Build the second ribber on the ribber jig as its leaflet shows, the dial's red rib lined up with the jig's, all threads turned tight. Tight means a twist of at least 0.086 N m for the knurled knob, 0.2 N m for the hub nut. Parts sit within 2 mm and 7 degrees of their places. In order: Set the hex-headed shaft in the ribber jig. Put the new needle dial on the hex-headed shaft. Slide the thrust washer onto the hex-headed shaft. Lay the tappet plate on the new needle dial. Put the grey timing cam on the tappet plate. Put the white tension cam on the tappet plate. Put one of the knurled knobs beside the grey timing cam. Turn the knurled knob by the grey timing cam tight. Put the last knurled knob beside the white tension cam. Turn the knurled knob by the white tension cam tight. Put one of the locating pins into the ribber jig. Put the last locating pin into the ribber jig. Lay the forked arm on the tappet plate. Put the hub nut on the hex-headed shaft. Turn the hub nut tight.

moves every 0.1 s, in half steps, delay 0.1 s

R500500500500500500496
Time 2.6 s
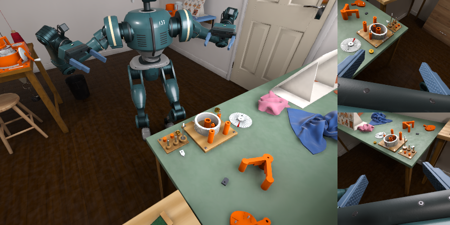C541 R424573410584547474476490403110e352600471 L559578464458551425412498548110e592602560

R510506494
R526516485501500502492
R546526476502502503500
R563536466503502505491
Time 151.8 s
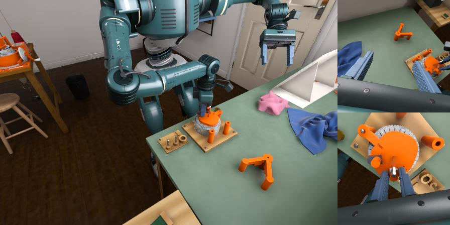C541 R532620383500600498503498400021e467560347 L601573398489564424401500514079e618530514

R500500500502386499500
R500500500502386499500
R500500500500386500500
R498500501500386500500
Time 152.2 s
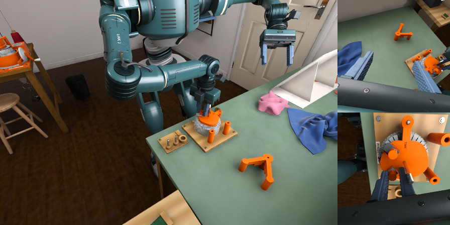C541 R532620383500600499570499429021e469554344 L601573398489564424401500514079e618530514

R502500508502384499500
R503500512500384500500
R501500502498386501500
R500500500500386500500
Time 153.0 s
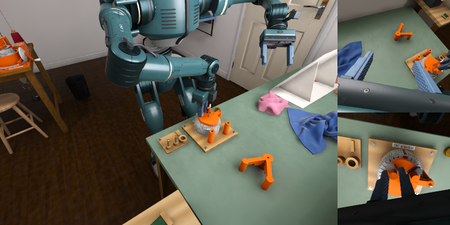C541 R532620383501600499552501586017e473542342 L601573398489564424401500514079e618530514

hold
hold
R500500500500530500500
R500498500500576500500
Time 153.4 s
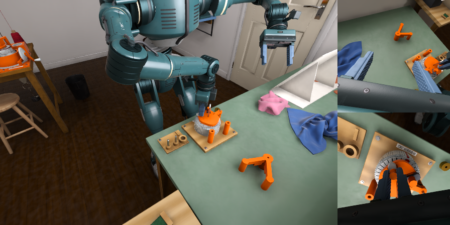C541 R532620383501600499537501593013e474541342 L601573398489564424401500514079e618530514

R500498500500606500500e491516501
R500500500500614500500
R502500499500614500500
R502500499500614500500
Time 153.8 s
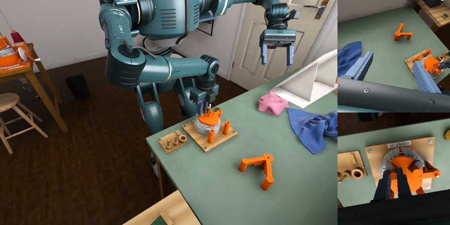C541 R531620383500600499587500549013e472545343 L601573398489564424401500514079e618530514

R503500501500614500500
R503500501499612498500
R504500500499614498500
R504500500501614497500
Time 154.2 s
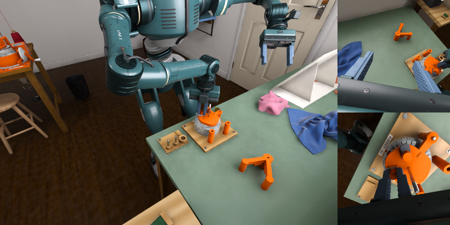C541 R531620382499600499597501476013e470551344 L601573398489564424401500514079e618530514

R505500501501614497500
R505498501499614498500
R505500501499616498500
R505500501501614497500
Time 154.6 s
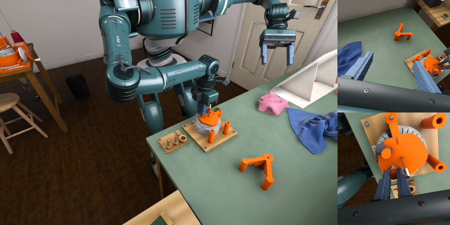C541 R531620382499600499536499407013e468557346 L601573398489564424401500514079e618530514

R505500501501614497500
R505500501501614497504
R507500500499614498500
R507498500499614498500
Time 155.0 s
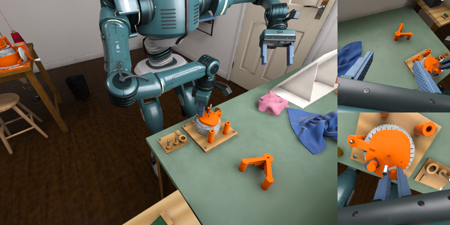C541 R531620383499600499453499412013e465565349 L601573398489564424401500514079e618530514

R506500499501614497500e493528516
R504500500501614497500
R504498500499616498500
R504498500499614498500
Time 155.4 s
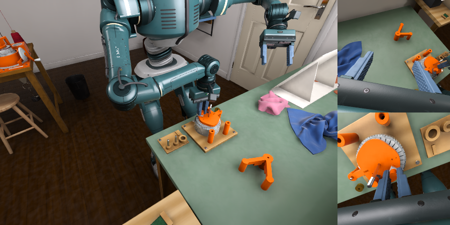C541 R531620383499600499405499467013e464571352 L601573398489564424401500514079e618531514

R504500500501584497500
R504500500501540497500
R504498500499508498500
hold
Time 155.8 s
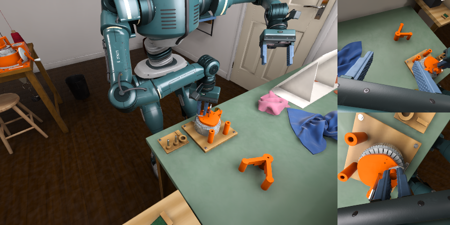C541 R531620383499600500407500537013e463577356 L601573398489564424401500514079e618530514

R504498500499498498510
R504498500499498498508
hold
hold
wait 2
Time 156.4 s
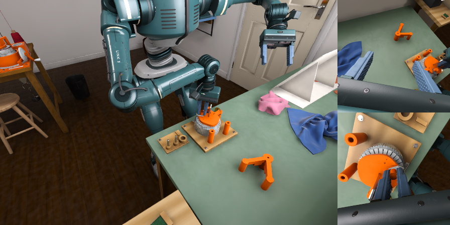C541 R531620383499600499407499537013e463577356 L601573398489564424401500514079e618530514

hold
R500500500502470499500
R500500500500424500500
R499500498500396500500
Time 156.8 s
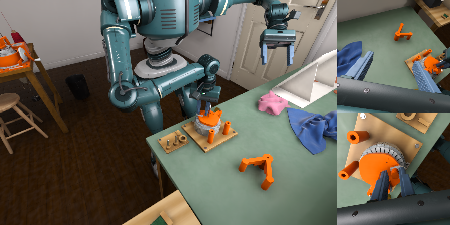C541 R532620383500600499404500528021e463576356 L601573398489564424401500514079e618530514

R500500500500386500500
R501500502500386500500
R504500507502384499500
R502500503500386500500
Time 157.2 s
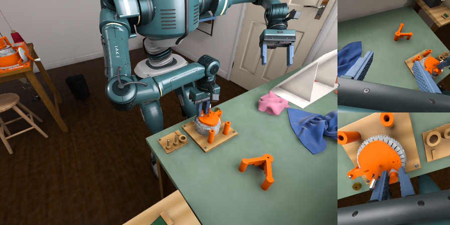C541 R531620382500600499414499450021e464569351 L601573398489564424401500514079e618530514

R498500501500386500500
R497500499500386500500
R500500500500384500500
R500500500500386500500
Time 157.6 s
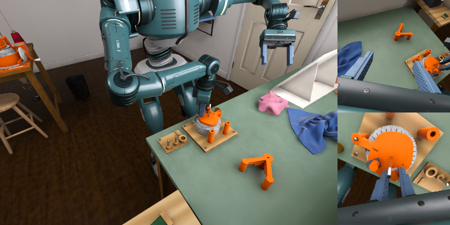C541 R532620383500600499481499402021e467562347 L601573398489564424401500514079e618530514

R500500500502386499500
R500500500502386499500
R498500501500386500500
R500500500500388500500
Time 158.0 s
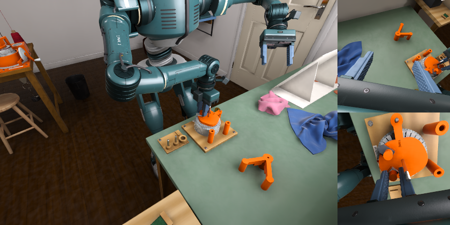C541 R532620383500600499563499422021e468555345 L601573398489564424401500514079e618530514

R500500500500386500500
R502500508502384499500
R503500510500384500500
R501500502500386500500
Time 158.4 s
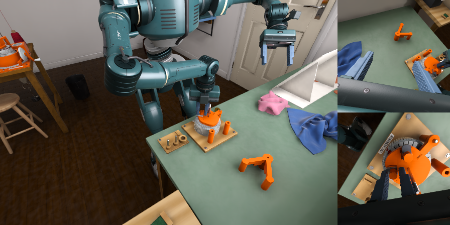C541 R532620382501600499600499495021e470549343 L601573398489564424401500514079e618531514

R500500500500384500500
R499500498500384500500
R500500500500386500487e515468498
R500500500500418500500
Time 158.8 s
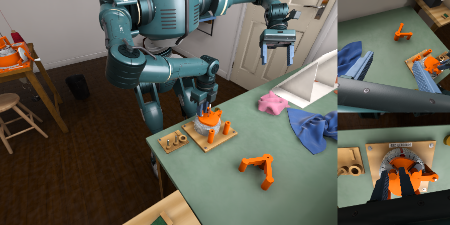C541 R532620383500600499568500573021e473544342 L601573398489564424401500514079e618530514

R500500500500462500500
hold
hold
R500500500500530500494
